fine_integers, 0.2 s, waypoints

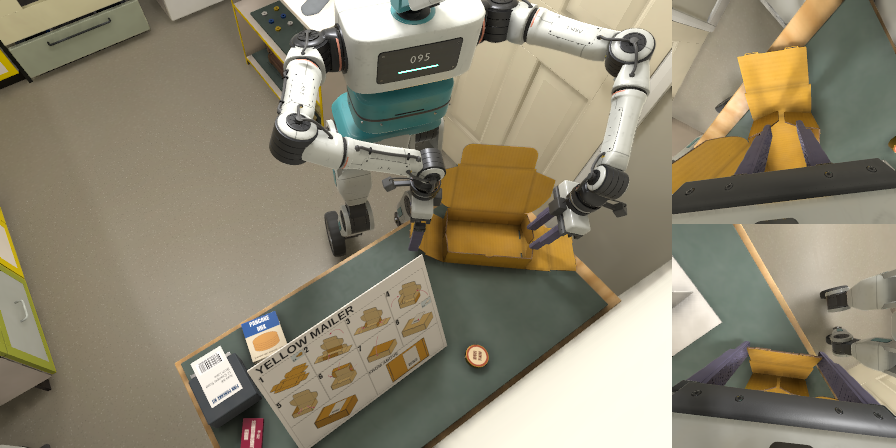R 408 -62 887, 0 -1 -100, -94 34 -1, 124. L 517 229 883, -8 -25 -97, 94 -33 1, 45. Base. Camera 944 -375 1961, -48 9 -87, 24 97 -3
40848,-6206,88677,17968,-25726,149,12433,51689,22926,88270,24218,17132,-3092,4540,0,0,0

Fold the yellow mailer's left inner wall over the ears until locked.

42015,-3174,91082,18020,-25748,25,12100,51518,22964,87478,24272,17170,-3169,4639,3,11,2
